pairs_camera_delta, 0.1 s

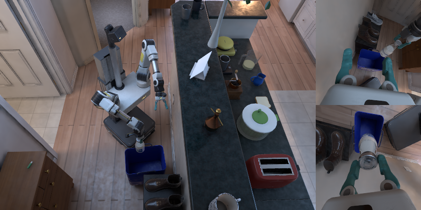R -136 250 1618, -3 55 84, -51 -73 46, 41. L 25 25 1636, 10 99 3, -99 10 -10, 72. Camera 2340, 3 -55 -83

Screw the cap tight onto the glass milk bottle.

R: position x=-1 y=+10 z=+15 rotation rx=-0.1 ry=+0.0 rz=+0.0 grip=-9 | L: position x=-1 y=+11 z=+17
